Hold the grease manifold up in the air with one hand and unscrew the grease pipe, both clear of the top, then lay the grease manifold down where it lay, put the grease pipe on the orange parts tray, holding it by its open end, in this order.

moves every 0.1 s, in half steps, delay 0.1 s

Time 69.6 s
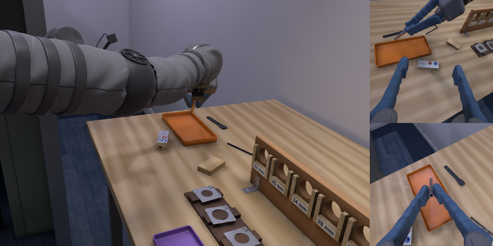C523 R511591500499566575600500502008e478538376 L473584481580559492489501401102e347576463

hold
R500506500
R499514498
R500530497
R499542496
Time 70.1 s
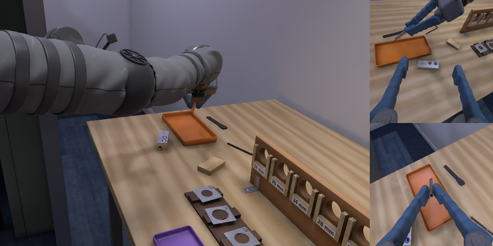C523 R511592500499566575600500502008e478539376 L473585481580559492489501401102e347576463

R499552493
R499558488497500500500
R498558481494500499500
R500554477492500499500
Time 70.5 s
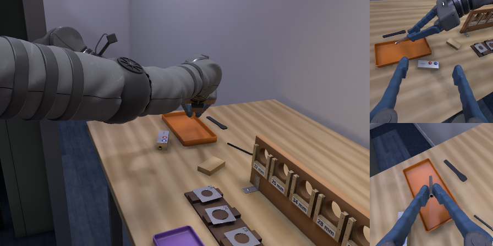C523 R511601499499567574600500502008e476543376 L473585481580559492489501401102e347576463

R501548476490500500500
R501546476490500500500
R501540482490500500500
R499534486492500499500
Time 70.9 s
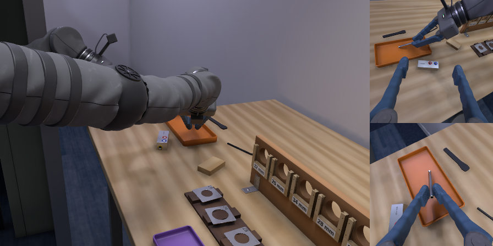C523 R511609495499570571600500502008e475545376 L473585481580559492489501401102e347576463

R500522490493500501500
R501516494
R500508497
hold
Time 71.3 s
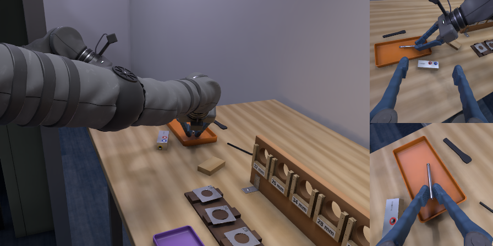C523 R511613493498573569600500502008e473545378 L473585481580559492489501401102e347576463

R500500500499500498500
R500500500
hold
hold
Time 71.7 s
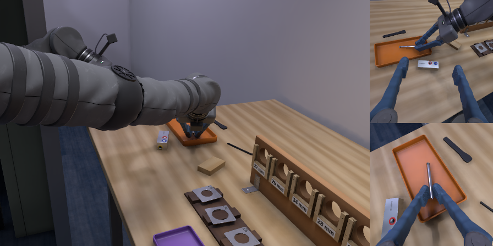C523 R511613493499573568600500502008e473545378 L473584481580559492489501401102e347576463

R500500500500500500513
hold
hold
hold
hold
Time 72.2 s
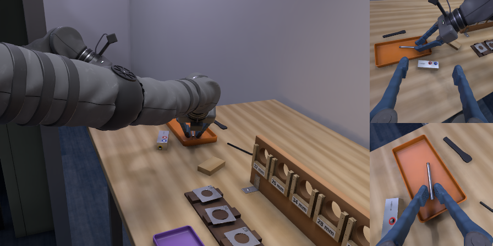C523 R511613493499573568600500502021e473545378 L473585481580559492489501401102e347576463

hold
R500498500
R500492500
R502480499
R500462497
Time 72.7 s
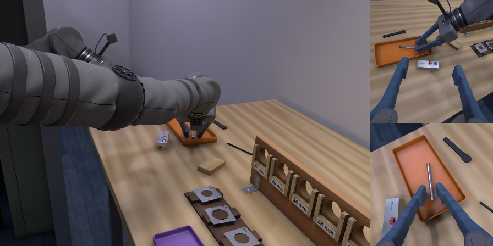C523 R511612493499573568600500502021e474544377 L473585481580559492489501401102e347576463

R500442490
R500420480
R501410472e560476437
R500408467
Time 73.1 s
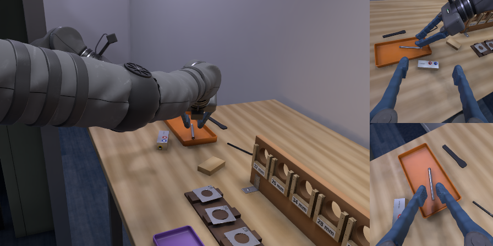C523 R512600491500573568600499502021e483541369 L473584481580559491489501401102e347576463

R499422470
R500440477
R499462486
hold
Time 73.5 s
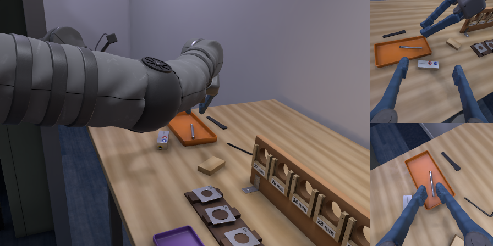C523 R511589487499573568600499502021e489537362 L473584481580559491489501401102e347576463

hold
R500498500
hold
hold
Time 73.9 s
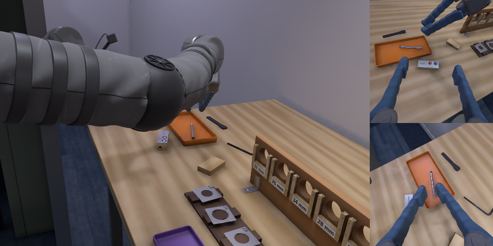C523 R511588486499573568600500502021e489537362 L473585481580559492489501401102e347576463

hold
hold
hold
hold
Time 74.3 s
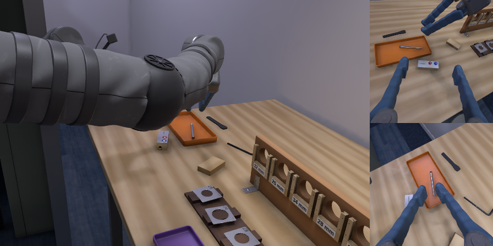C523 R511588486499573568600500502021e489537362 L473584481580559492489501401102e347576463

hold
hold
hold
hold
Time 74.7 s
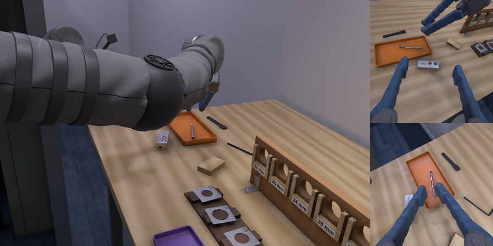C523 R511588486499573568600500502021e489537362 L473584481580559492489501401102e347576463

done
